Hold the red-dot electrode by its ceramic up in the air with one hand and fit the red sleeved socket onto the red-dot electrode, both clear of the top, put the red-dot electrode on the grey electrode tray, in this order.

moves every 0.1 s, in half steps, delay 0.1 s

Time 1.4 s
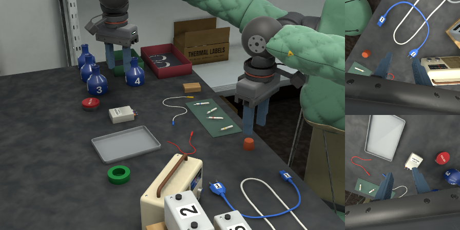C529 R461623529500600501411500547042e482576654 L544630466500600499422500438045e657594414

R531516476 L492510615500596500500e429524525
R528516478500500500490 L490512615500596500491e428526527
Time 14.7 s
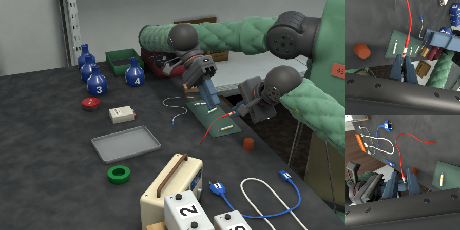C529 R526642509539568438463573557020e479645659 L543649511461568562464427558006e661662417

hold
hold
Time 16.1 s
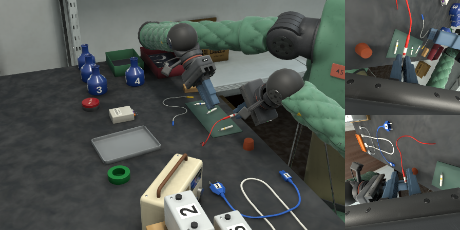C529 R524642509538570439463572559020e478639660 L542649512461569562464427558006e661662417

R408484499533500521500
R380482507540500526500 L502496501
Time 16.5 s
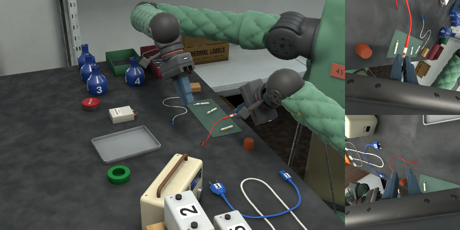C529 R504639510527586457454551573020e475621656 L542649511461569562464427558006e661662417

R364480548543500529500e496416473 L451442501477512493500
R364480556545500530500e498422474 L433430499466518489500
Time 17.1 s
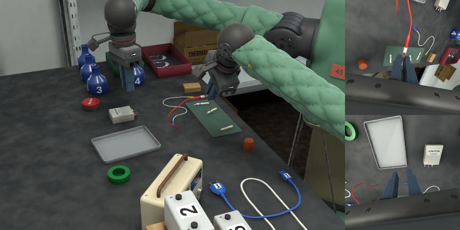C529 R459633526501600498447502585020e475598651 L517633510483591538472459587006e627625427

R371478552505500504500 L378494494454524487500e378394601
R374480549 L380500492456524488500e385408612
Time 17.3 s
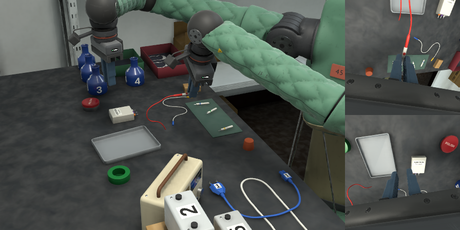C529 R445631531501600500447501585020e475600652 L504632509491597524479475594006e615613437

R380478545 L385512492459522489500e394432617
R385478542 L389528493465518493500e402458619
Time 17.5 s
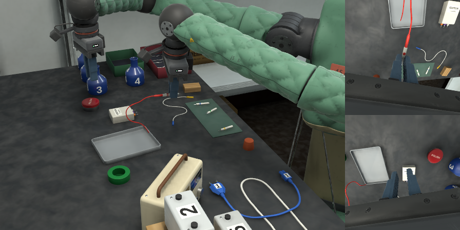C529 R432629536501600500447500585020e475600652 L491633509498599511486489598006e604605448

R411482534 L411560494476512496500e425504593
R439486524 L438590496e448542561
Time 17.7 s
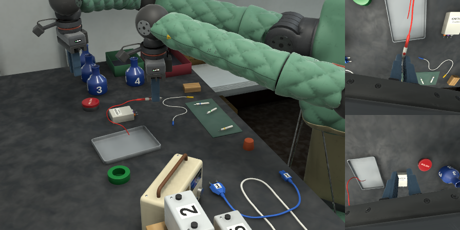C529 R422628539501600500447500585020e475599651 L481639508501600501491499600006e596604458

R472490510 L470604496e472558529
R492494504 L490598497499500502500e482558515
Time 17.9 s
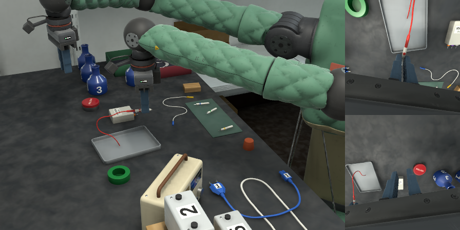C529 R418627541500600500447500585020e475597651 L477650508501600500491500600006e594609460

L503574499e486548510
L504548501
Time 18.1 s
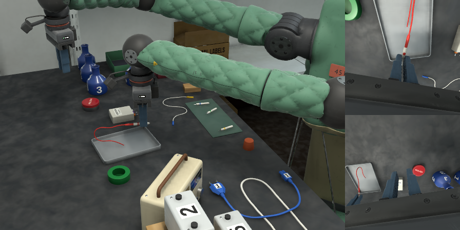C529 R417627541500600500447500585020e475598651 L477658508500600500491500600006e594613460

L503522503
R503498503
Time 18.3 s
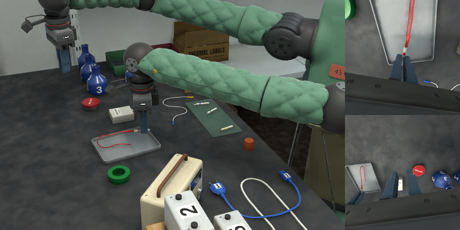C529 R417627541500600500447500585020e475598651 L477661508500600500491500600006e594615459

hold
hold
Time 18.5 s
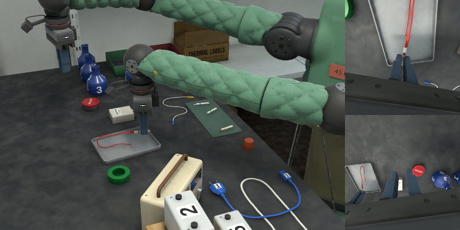C529 R417627541500600500447500585020e475598651 L477661508500600500491500600006e594615459

L502498501
hold
R504496499
hold
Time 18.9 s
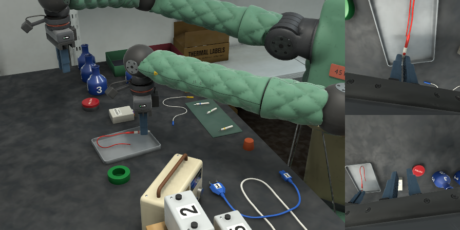C529 R417627541500600500447500585020e475598651 L476662508500600500491500600006e594615459

R504496499 L504496501
hold
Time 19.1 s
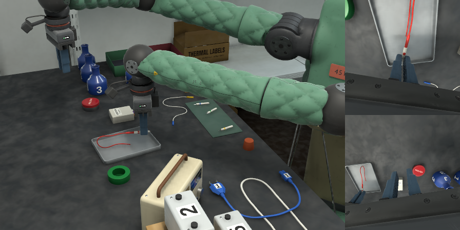C529 R418627541500600500447500585020e475598651 L476662508500600500491500600006e594615459

hold
hold
L502516488
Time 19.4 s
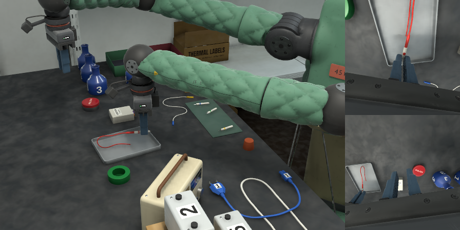C529 R418627540500600500447500585020e475598651 L477662508500600500491500600006e594615459

L501536479
R504496501 L502542482
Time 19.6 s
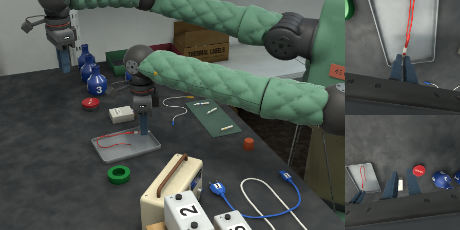C529 R418627541500600500447500585020e475598651 L476664506500600500491500600006e594617459

L502534494
L502520501
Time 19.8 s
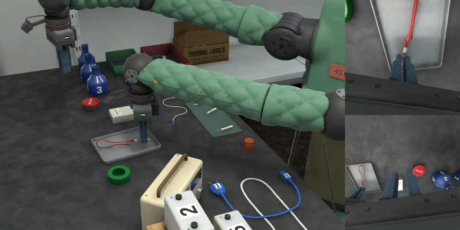C529 R418627540500600500447500585020e475598651 L476669505500600500491500600006e595620458

L503510503
L504502501
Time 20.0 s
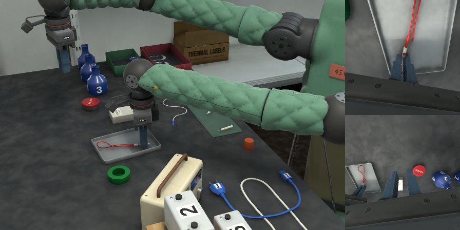C529 R418627540500600500447500585020e475598651 L476671505500600500491500600006e595621458

hold
hold
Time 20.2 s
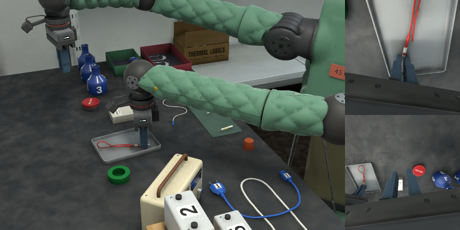C529 R418627541500600500447500585020e475598651 L476671505500600500491500600006e595621458

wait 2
L502496501500500500514
hold
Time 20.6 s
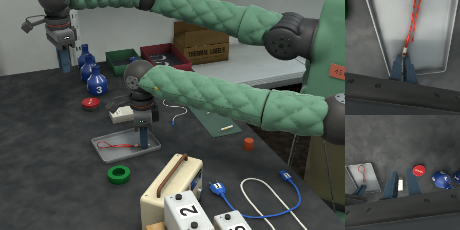C529 R418627540500600500447500585020e475598651 L476671505500600500491500600006e595621458

hold
L504496501
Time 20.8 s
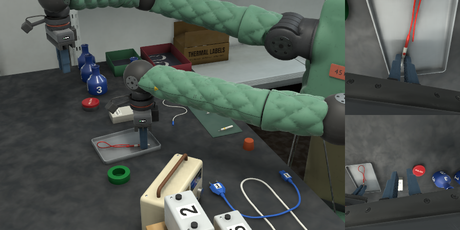C529 R418627540500600500447500585020e475598651 L476671505500600500491500600020e595621458

L504492501
L504476501
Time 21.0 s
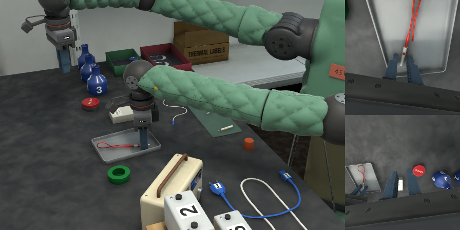C529 R418627540500600500447500585020e475598651 L476671505500600500491500600020e595621458

L504456501e491478514
L502426501
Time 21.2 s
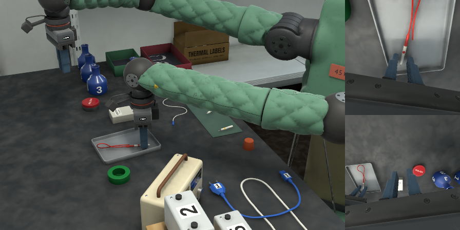C529 R418627540500600500447500585020e475598651 L476667505500600500491500600020e595618458

L502402501
L503394503
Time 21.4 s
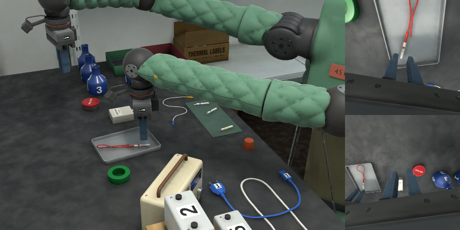C529 R418627540500600500447500585020e475598651 L476658505500600500491500600020e595613459

L502396501e487452525
L503420499e487458525
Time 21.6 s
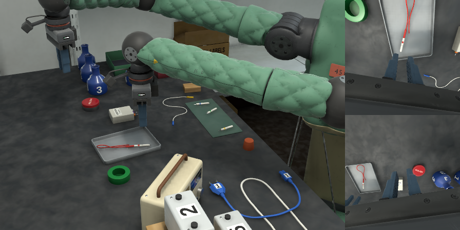C529 R418627540500600500447500585020e475598651 L476647505500600500491500600020e594608460

L502442501e488472523
L504472501e487494519
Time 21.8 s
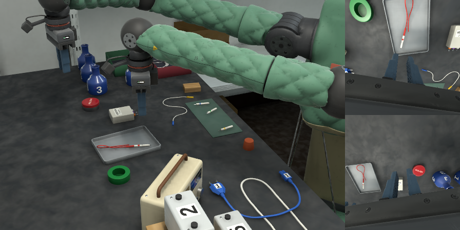C529 R418627541500600500447500585020e475598651 L476641505500600500491500600020e594604461

Le489506515
hold
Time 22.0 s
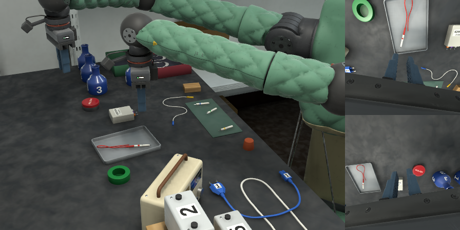C529 R418627540500600500447500585020e475598651 L476640505500600500491500600020e594603461

hold
hold
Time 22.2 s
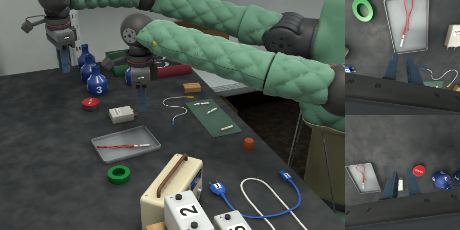C529 R418627540500600500447500585020e475598651 L476640505500600500491500600020e594603461

hold
hold
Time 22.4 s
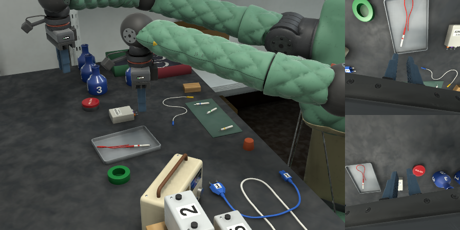C529 R418627540500600500447500585020e475598651 L476640505500600500491500600020e594603461

hold
hold
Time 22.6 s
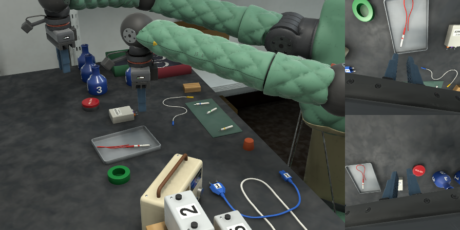C529 R418627540500600500447500585020e475598651 L476640505500600500491500600020e594603461

hold
hold
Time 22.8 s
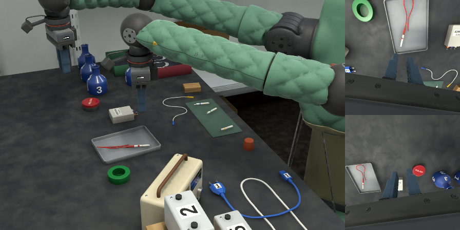C529 R418627540500600500447500585020e475598651 L476640505500600500491500600020e594603461

hold
hold
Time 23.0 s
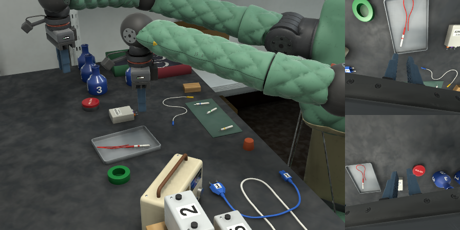C529 R418627540500600500447500585020e475598651 L476640505500600500491500600020e594603461

hold
hold
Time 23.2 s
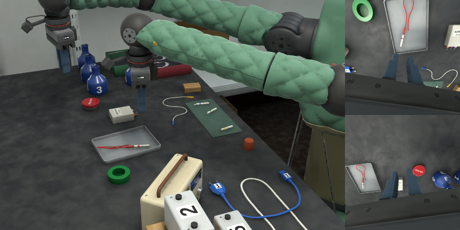C529 R418627540500600500447500585020e475598651 L476640505500600500491500600020e594603461

hold
hold
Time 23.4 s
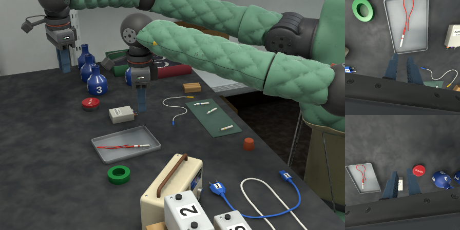C529 R418627540500600500447500585020e475598651 L476640505500600500491500600020e594603461

hold
hold
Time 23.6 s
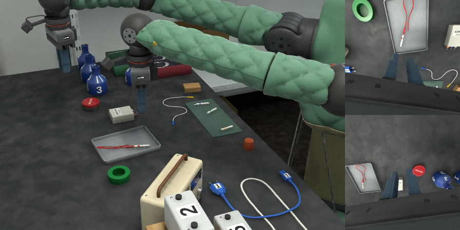C529 R418627540500600500447500585020e475598651 L476640505500600500491500600020e594603461

hold
hold
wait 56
done
